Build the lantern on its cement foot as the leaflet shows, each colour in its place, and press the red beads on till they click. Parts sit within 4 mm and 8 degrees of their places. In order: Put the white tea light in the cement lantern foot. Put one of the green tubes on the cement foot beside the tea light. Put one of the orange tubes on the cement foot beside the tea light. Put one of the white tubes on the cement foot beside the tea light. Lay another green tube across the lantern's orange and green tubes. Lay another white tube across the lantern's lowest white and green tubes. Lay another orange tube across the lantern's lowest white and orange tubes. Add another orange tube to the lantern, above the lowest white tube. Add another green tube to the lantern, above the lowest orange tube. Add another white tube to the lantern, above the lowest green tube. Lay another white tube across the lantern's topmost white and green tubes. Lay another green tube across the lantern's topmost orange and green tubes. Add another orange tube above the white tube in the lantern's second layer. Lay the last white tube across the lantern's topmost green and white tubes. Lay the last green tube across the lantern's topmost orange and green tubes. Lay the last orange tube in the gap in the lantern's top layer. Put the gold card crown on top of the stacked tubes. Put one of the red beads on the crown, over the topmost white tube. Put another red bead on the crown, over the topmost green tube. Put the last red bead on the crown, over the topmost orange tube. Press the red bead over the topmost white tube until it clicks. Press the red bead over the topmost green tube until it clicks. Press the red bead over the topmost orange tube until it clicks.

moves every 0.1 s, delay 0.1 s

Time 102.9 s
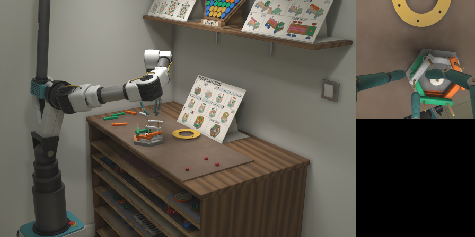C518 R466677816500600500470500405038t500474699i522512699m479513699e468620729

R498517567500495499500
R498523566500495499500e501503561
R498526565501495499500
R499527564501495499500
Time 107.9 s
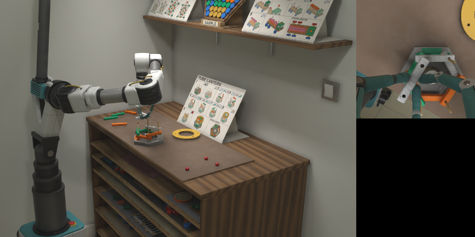C518 R454681807500600500559500419014t500483700i509507698m491507699e467624721

R499505499
R498507500
R498509500
R498510500
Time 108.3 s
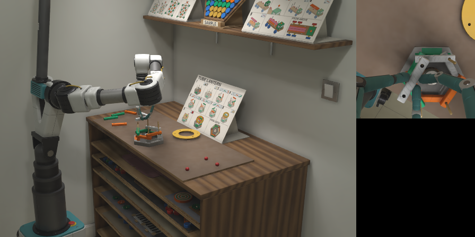C518 R454683807500600500559500419014t500483700i509507698m491507699e467624721

R499515500m501495499
R499520500
R499520500m504497498
R498516500
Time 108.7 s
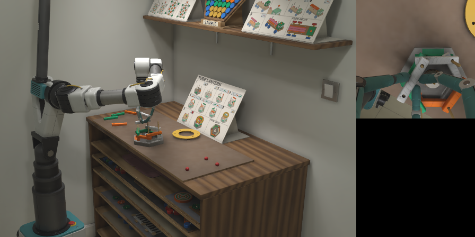C518 R454688807500600500559500419014t500482700i509507698m491506699e467626721

R498509500
hold
Rm501496499
hold
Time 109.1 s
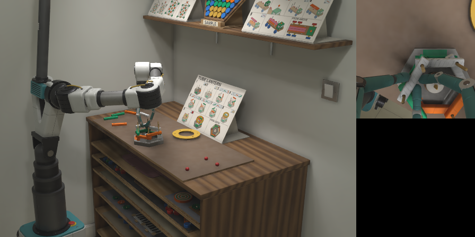C518 R454692807500600500559500419013t500483700i509507698m493507698e467628720

hold
R499500500t500503499i499499499m501498499
Rt500501500i500500501m501500500
Rt500499500i501500500m499500500
Rt500498500i502500500m498501500
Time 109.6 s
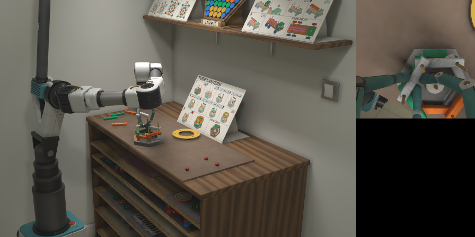C518 R454692807500600500559500419015t500482700i509508699m492508698e467628720

Rt500497500i503501500m498501500
R498497500t500497500m497501500
R498485500t500493500i509505501m490505501
R498471502t500495500i509504501m489504501
